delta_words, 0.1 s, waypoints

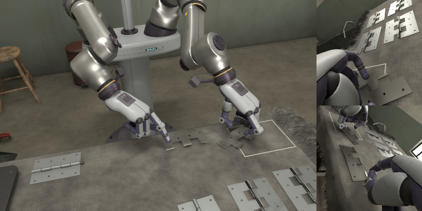R -70 511 571, 12 99 -8, 83 -14 -54, 0, tips 36 85 103, 29 125 132, 6 28 83, -11 24 77. L 200 516 580, 4 100 -5, -68 7 73, 20, tips 17 -22 116, 26 -81 114, 6 -36 98, -11 -31 88. Camera 533, -3 58 82, 100 6 0

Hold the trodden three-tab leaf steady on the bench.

R left 1 up 1 tipaway 1t500500500i500500500m500500500r500500500 L right 0 tipaway 0 open 1t500500500i500500500m500499501r500500501
